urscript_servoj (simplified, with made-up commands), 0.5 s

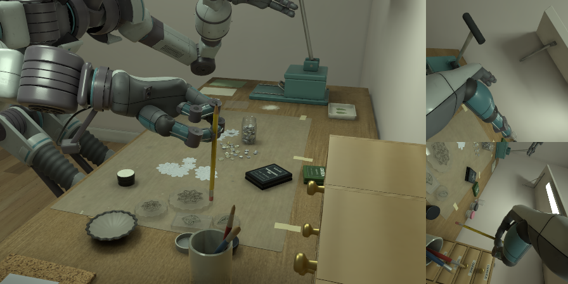R joints 127 99 -94 107 -31 18 43, 731 -596 232, 92 -22 -31, 26 96 8, 0, tips 24 47 133, 28 67 135, 9 56 81. L joints 71 49 -8 141 41 -82 130, 683 209 364, 62 -76 -20, -71 -65 26, 119, tips 21 13 152, 30 -130 154, 6 -130 154. Torso joints 282. Camera 885 -1115 451, -27 88 -39, 96 30 0
right: servoj([2.2176, 1.7230, -1.6396, 1.8674, -0.5422, 0.3164, 0.7493])
right: rq_move(255)
right: set_thumb([0.024, 0.047, 0.133])
right: set_index([0.028, 0.067, 0.135])
right: set_middle([0.009, 0.056, 0.081])
left: servoj([1.2394, 0.8515, -0.1350, 2.4611, 0.7100, -1.4263, 2.2764])
left: rq_move(0)
left: set_thumb([0.021, 0.013, 0.152])
left: set_index([0.030, -0.130, 0.154])
left: set_middle([0.006, -0.130, 0.154])
set_torso([0.282])

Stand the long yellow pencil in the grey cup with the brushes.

right: servoj([2.0449, 1.6642, -1.4752, 1.7095, -0.7610, 0.2650, 1.0122])
right: set_thumb([0.025, 0.049, 0.132])
right: set_index([0.029, 0.063, 0.133])
